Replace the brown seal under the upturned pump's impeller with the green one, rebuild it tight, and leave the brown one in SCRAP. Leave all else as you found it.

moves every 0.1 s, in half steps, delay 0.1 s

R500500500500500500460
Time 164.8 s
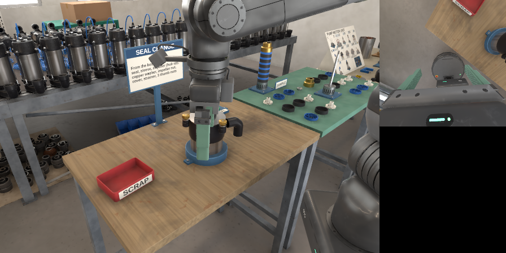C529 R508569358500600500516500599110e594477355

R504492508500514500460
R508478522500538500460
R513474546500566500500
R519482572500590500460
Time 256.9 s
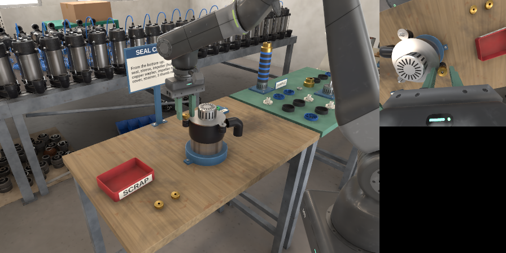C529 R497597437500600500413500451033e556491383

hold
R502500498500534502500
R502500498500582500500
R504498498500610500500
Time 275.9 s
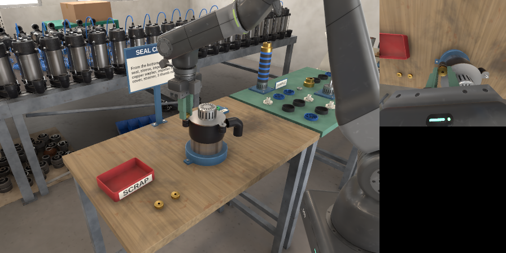C529 R497596437500600500550500587022e556490383

R500494496500380500500
R500494496500382500500
R500494496500382500500
R500494496500380500500
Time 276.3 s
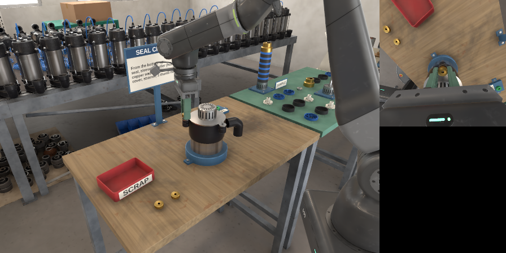C529 R497596437500600500466500594022e556490383

R500494496500380500500
R500494496500380500500
R500494496500380500500
R502496496500382500500
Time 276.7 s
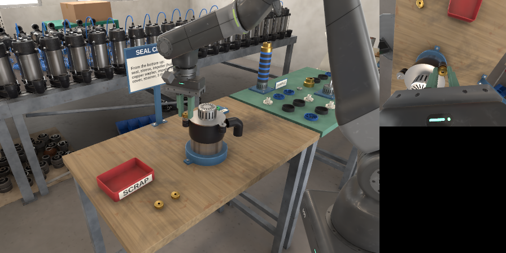C529 R497596437500600500406500534022e556490383

R502496496498382500500
R500496496498406500500
R500498496500452502500
hold
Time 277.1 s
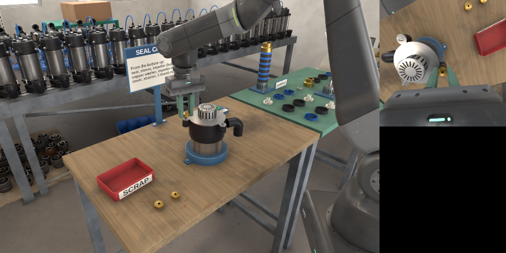C529 R497596437501600500410501456022e556490383

R502498496
hold
R502488496500504500500
R502470496500508500500
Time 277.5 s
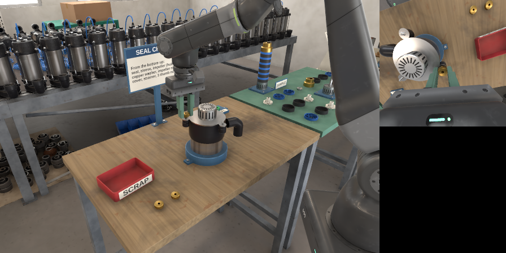C529 R497596437500600500413500451022e557490383

R504462484500524500500
R507468466500546500500
R509488444500568500500
R513514426498588500500
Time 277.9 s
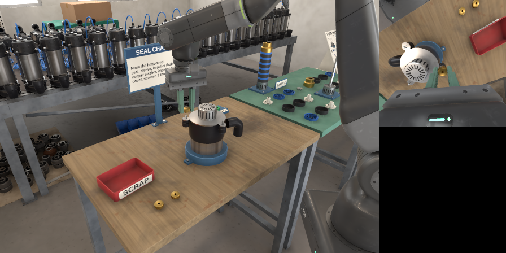C529 R498589432500600500404500473022e560488380

R515536416498600500500
R513550416500606500500
R513558422500608500500
R513566428500608500500
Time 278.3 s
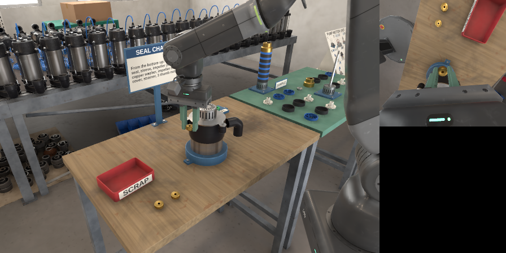C529 R500598415500600500411500545022e563485373

R511572434498608500500
R509578442498608500500
R509582452500608500500
R507586464500606500500
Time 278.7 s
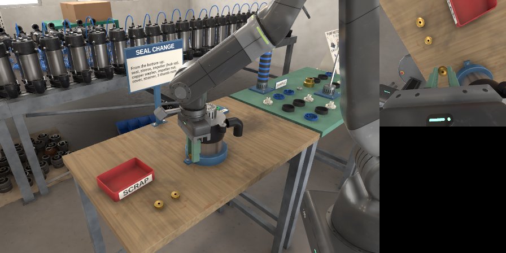C529 R503614402500600500470500595022e558487370

R504580478500586500500
R504564490500554500500
R502544496500526502500
R502528498
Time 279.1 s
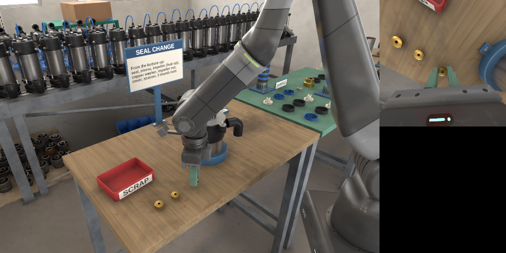C529 R503630398501600500523500597022e546493370

R502516500
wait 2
R502500500500500500540
R502500500500500500540
R502500500500500500540
